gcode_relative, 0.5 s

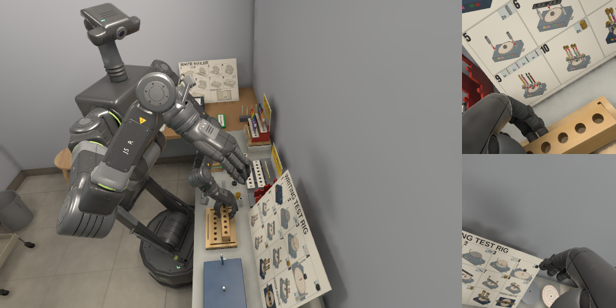R 460 -315 526, 0 0 -100, 100 0 0, 96, tips 15 -12 123, 21 106 124, 4 106 125, -13 107 122, -28 104 102. L 396 -149 63, -6 -17 -98, -94 -32 11, 25, tips 14 -25 124, 23 -66 125, 6 -65 125, -10 -43 56, -22 -42 51. Base. Camera 599 -689 928, -21 71 -67, 97 25 -4

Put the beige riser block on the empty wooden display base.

T2 G91 G1 X5.1 Y2.4 Z-4.4 A-1.7 B-1.6 C0.0 S10.4
